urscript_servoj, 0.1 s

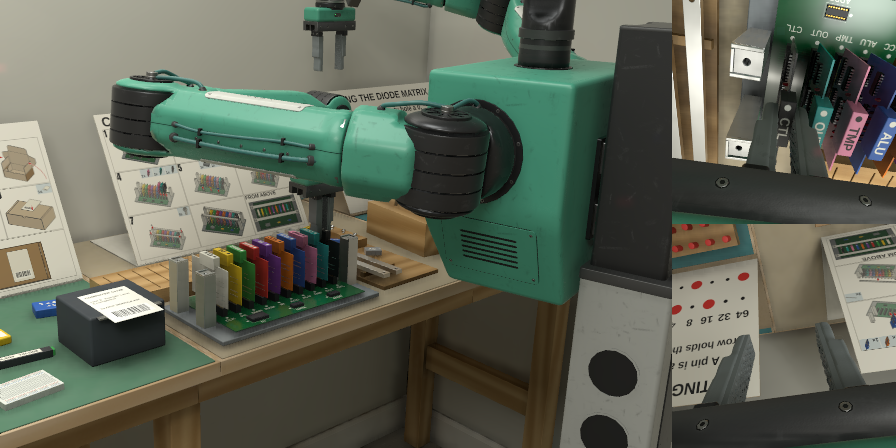R joints 122 41 -111 68 -68 100 -143, 684 -363 347, 0 -1 -100, 21 98 -1, 50. L joints 94 20 -96 117 -89 84 -96, 433 -4 105, 0 0 -100, 22 98 0, 11. Torso joints 567. Base. Camera -395 1143 549, 55 -79 -29, -82 -58 3
servoj([2.1329, 0.7077, -1.9409, 1.1857, -1.1931, 1.7429, -2.4986]) # right
rq_move(138) # right
servoj([1.6381, 0.3420, -1.6696, 2.0382, -1.5559, 1.4724, -1.6683]) # left
rq_move(230) # left
set_torso([0.567])
set_base([0.000, 0.000, 0.0000])

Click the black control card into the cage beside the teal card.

servoj([2.1322, 0.7083, -1.9411, 1.1869, -1.1933, 1.7421, -2.4980]) # right
servoj([1.6386, 0.3420, -1.6683, 2.0342, -1.5503, 1.4755, -1.6730]) # left
rq_move(255) # left
